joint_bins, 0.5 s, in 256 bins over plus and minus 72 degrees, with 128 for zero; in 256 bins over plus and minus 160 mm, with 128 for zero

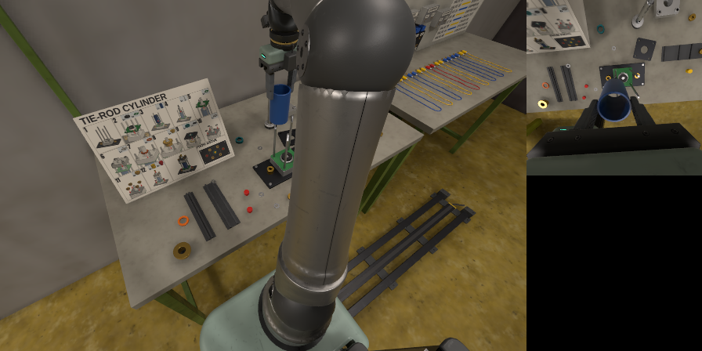R joints 41 14 14 88 -3 79 -27, 465 -237 328, 1 1 -100, 1 -100 -1, 57. Torso joints 533. Base. Camera -3 110 679, 53 -33 -78, -53 -85 0

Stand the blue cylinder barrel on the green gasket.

136 133 130 138 126 114 122 110 128 128 128 128
